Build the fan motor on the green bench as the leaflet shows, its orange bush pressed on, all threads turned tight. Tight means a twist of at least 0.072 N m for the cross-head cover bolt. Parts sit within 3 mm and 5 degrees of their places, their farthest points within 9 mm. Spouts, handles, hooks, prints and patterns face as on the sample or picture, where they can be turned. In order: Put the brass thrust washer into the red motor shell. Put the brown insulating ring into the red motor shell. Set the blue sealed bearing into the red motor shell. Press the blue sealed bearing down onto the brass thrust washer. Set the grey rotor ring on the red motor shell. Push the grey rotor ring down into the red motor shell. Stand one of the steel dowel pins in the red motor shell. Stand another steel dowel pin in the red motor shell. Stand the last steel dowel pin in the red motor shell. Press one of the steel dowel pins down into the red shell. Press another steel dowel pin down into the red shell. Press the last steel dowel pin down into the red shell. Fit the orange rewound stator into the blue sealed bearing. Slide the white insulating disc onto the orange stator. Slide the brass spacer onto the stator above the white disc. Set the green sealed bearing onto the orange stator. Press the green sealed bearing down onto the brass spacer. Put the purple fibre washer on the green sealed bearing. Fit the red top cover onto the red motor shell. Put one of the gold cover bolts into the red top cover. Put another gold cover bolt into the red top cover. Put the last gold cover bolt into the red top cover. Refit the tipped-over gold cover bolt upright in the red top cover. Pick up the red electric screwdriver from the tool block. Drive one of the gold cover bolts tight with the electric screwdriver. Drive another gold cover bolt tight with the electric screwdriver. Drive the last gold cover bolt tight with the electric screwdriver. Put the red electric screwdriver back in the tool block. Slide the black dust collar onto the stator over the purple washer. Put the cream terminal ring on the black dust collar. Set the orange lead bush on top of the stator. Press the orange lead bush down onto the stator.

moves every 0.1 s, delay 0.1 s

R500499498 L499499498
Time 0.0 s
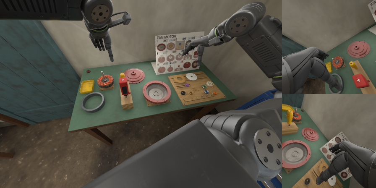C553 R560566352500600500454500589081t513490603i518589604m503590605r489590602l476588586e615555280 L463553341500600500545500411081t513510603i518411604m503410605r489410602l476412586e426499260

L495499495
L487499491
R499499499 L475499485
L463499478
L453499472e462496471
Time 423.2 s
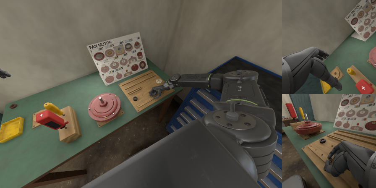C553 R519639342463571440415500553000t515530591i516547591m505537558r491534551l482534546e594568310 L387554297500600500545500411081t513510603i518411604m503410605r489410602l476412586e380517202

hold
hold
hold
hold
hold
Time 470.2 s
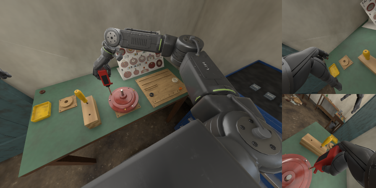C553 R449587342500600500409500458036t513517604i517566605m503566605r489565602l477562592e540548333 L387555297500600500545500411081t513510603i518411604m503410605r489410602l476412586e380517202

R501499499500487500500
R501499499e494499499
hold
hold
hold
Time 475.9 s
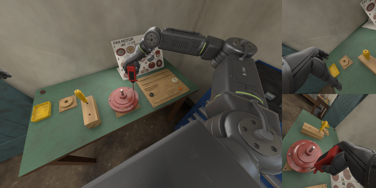C553 R486586349500600500400500505036t513518604i516566605m503565605r489565602l477562592e579546324 L387555297500600500545500411081t513510603i518411604m503410605r489410602l476412586e380517202

R502499500
R501499501
hold
R499500501e498498501
Re498497501
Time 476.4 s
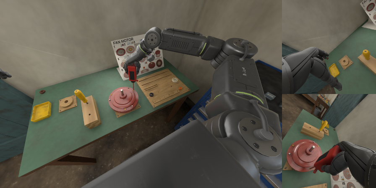C553 R486586349500600500400500504036t513518604i517566605m503565605r489565602l477562592e579546324 L387555297500600500545500411081t513510603i518411604m503410605r489410602l476412586e380517202

R498499500
hold
R498500498
hold
R500499497
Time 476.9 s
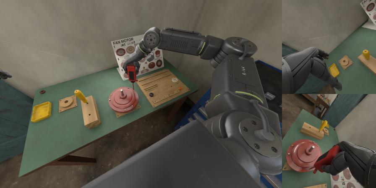C553 R486586349500600500400500505036t513517604i517566605m503565605r489565602l477562592e578545324 L387555297500600500545500411081t513510603i518411604m503410605r489410602l476412586e380517202

hold
R501499498
R501500499
hold
R501501499
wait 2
R501502500
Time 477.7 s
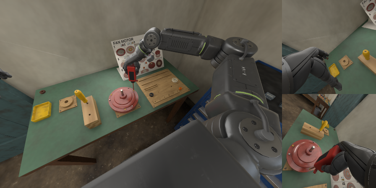C553 R486586349500600500400500505036t513517604i517566605m503565605r489565602l477562592e579546324 L387555297500600500545500411081t513510603i518411604m503410605r489410602l476412586e379517202

R501503500
hold
R500503499
hold
hold
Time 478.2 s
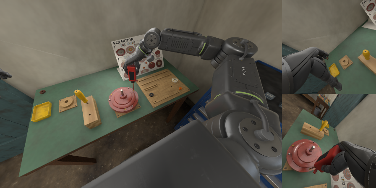C553 R486586349500600500400500505036t513517604i517566605m503565605r489565602l477562592e578546324 L387555297500600500545500411081t513510603i518411604m503410605r489410602l476412586e379517203

hold
R501503500
hold
hold
hold
